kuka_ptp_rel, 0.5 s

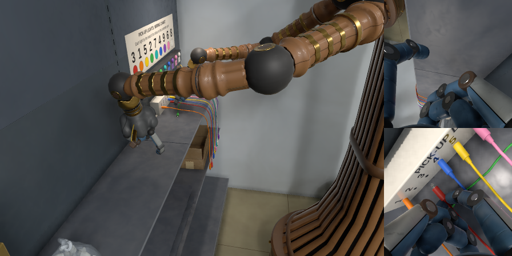R joints 37 52 -79 85 33 -75 -136, 856 -167 1027, 47 1 -88, -88 0 -47, 0, tips 0 27 137, 9 -1 177, 0 -24 93, -12 0 179. L joints 51 80 -97 66 107 -74 -111, 795 376 1103, 0 -40 -92, 53 78 -34, 0, tips 0 -30 136, 54 0 178, 0 23 85, -54 0 179. Torso joints 553. Base. Camera 399 1190 1641, 24 -84 -48, -97 -24 -5

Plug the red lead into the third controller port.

; hold
